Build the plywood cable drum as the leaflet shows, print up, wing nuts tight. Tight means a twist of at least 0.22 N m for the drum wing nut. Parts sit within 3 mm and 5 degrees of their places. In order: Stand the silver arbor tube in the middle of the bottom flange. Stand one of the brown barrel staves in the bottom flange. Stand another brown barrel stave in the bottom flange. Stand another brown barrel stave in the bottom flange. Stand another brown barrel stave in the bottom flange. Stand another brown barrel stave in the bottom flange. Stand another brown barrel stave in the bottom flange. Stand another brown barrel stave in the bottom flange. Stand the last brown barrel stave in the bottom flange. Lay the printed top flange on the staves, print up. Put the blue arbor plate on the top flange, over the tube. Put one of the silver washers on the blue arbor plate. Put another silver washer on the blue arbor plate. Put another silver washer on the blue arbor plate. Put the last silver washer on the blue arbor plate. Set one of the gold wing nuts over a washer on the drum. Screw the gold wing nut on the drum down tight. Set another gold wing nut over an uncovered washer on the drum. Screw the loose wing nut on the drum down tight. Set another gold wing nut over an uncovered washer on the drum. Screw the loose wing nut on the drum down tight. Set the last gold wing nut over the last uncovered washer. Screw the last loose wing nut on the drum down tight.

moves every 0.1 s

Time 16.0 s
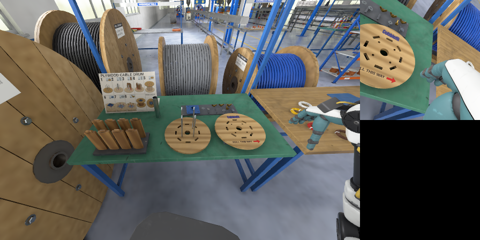C543 R603585319500600500520500598096t515488623i521606624m504606625r487607622l472604602e604603250 E512539

R498498500
R498496499
R498491499e502492496
R499484499e500485496
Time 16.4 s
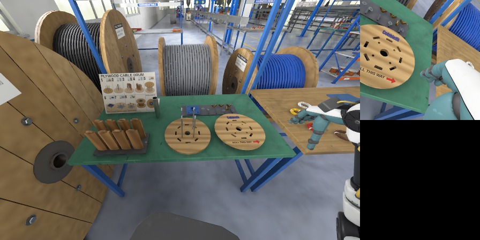C543 R603585320500600500520500598096t515488623i521606624m504606625r487607622l472604602e604603251 E512539

R499477499501500500500e498479496
R498474499e498477498
R499471499e498475501
R499473500e498476500
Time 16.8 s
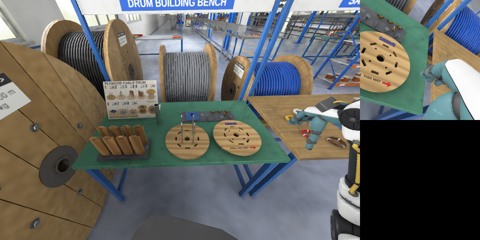C542 R604584323500600501520499598096t515488623i521606624m504606625r487607622l472604602e604604256 E512539

R499475500e499477497
R498473498501500499500e501476495
R498470498e502474495
R498470498501500499500e502474495
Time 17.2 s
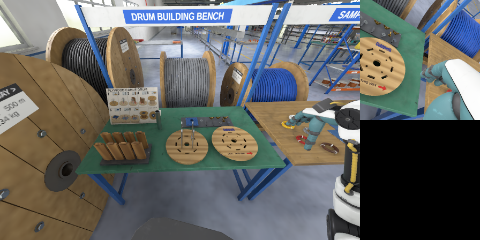C540 R605583325500600502519498598096t515488623i521606624m504606625r487607622l472604602e603604259 E512539

R498470498501500500500e503474495
R498472498501500500500e503475495
R498476499e502477495
R498475499e502477496
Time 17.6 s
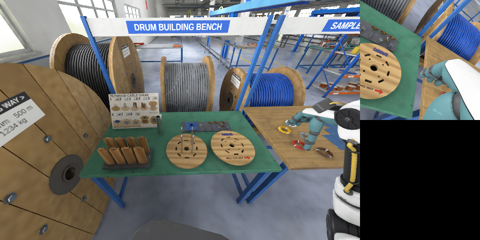C540 R605582326500600503519497598096t515488623i521606624m504606625r487607622l472604602e603604260 E512539

R498473499501500500500e502475496
R498475499e503477496
R498482499e503482493
R498490500e503487491
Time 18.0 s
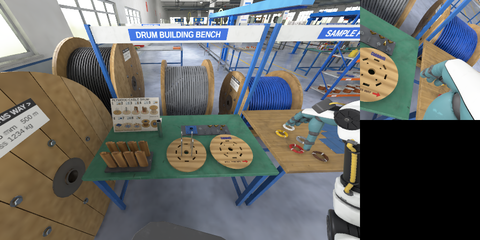C539 R605582327500600504519496598096t515488623i521606624m504606625r487607622l472604602e603603260 E512539

hold
hold
hold
hold
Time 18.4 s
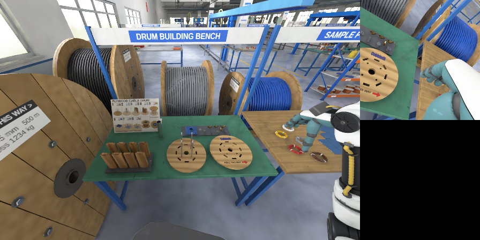C539 R605584327500600504519496598096t515488623i521606624m504606625r487607622l472604602e603604259 E512539

hold
hold
Rr500499500
Ri501500500m501500500r500482501l500495503
Ri502500500r501452490l503467506
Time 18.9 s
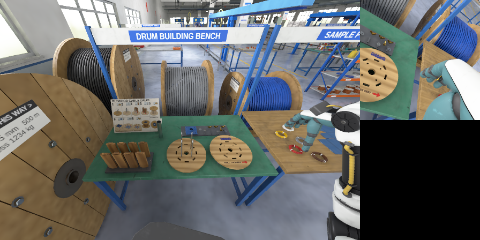C539 R605583327500600504519496598096t515488623i522605624m504606625r488595623l472601604e603604259 E512539

Ri502500500m502500500r502438461l507440489
Rr502457449l507443460
Rr501483462l502471455
Rr501498481
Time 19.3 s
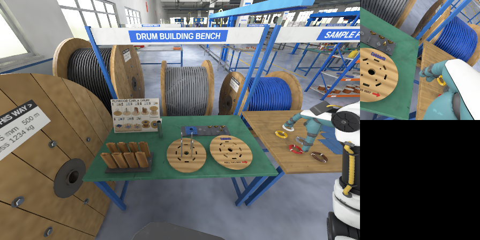C539 R605583327500600504519496598096t515488623i523606624m506606625r489540572l478538567e603604259 E512539

Rl500501489
Rt500504501i500494501m500495500r500500495l501500495
R498502503t500512501i500485501m500488500l501500497
R498507507500501499500i501486501m500488500r500500499
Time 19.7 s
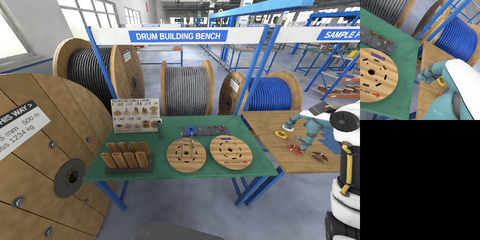C539 R605584328500600504520496598085t515496624i523594626m506598625r490540566l479539560e602604260 E512539

R498516514500503499500t500513500i501489500m500488500
R497524520499504500500t500512500i500489500m500488500
R496532527499504500500t500512500i500496500m500488500
R495537532499505500500t500506500i500496500m500495500
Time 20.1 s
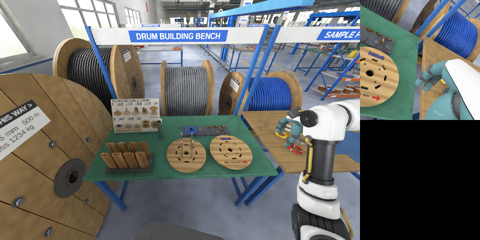C539 R604596337500600503525497597059t515510624i524584626m506583625r490540566l479539560e590612267 E512539

R495541534499506499500
R495541535500507499500t501514499i499491499m500494499r500500498l500500498
R494542535500507499500t500504500i500498500m500497500r500500499l501500500
R494542535500507499500t501515498i499493499m500491498r500500498l500500498
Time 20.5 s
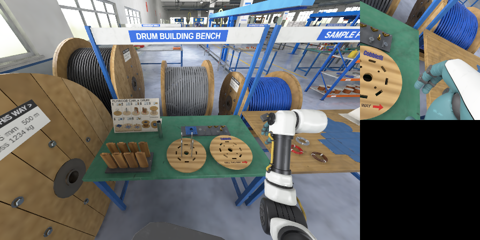C539 R603614352500600502534498594046t516518624i523579625m506579625r490540565l479539559e573618273 E512539

R495541535500507499500t499494500i500503500m500502500r500500501l500500501
R495541535500507500500
R494540535500507500500
R494540534500506499500
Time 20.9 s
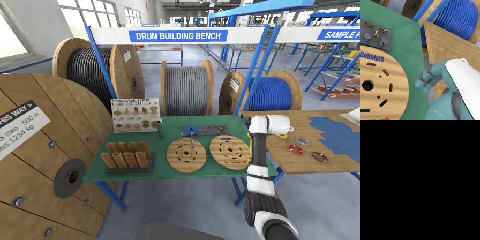C539 R601632367500600500543500590053t515513624i523581625m506581625r490540566l478539559e563618278 E512539

R495535531500506499500
R496529526500505500500
R497520518501504500500
R498512511
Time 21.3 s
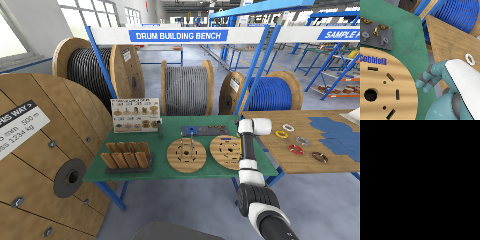C539 R599644376500600499548500588053t515513624i523581625m506581625r490540566l478539559e559614283 E512539

R499505505
R499500501
R499498499500501500500
hold
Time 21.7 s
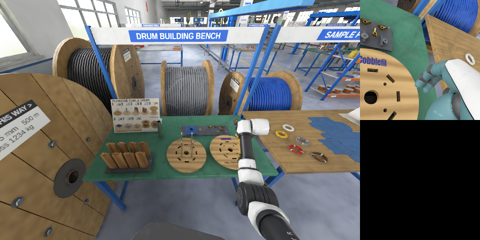C539 R599645378500600500549500587053t515513624i523581625m506581625r490540566l478539559e558614284 E512539

hold
B501502503
B504510512
B509521526
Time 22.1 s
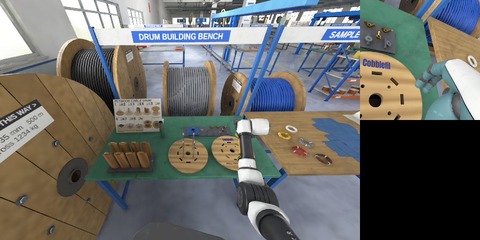C539 R598645378500600500549500587053t515513624i523581625m506581625r490540566l478539559e557614284 E512539

B515532540
B519542553
B521550562
B522555568
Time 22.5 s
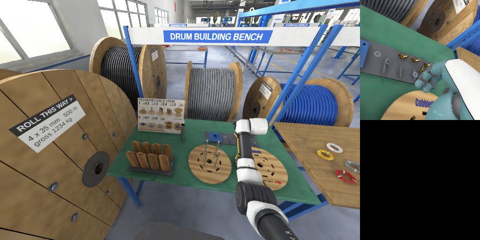C539 R598646378500600500549500587053t515513624i523581625m506581625r490540566l478539559e560613280 E512539

B523558572
B523558572
B522555569
B521550563
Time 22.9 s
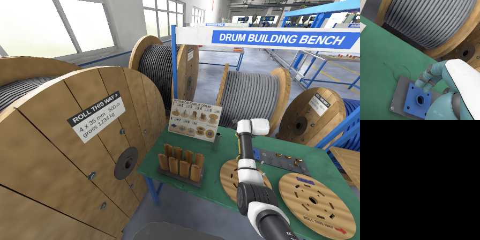C539 R599645377500600500549500587053t515513624i523581625m506581625r490540566l478539559e562614279 E512539

B518543554
B514533542
B509522528
B505511514
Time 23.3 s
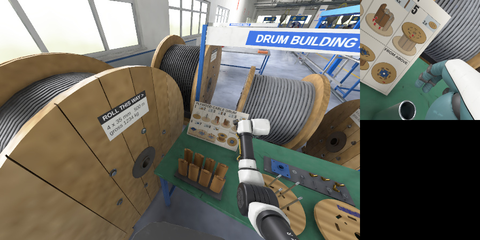C540 R600645376501600499549500587053t515513624i523581625m506581625r490540566l478539559e561614281 E512539

hold
R503499498
hold
hold
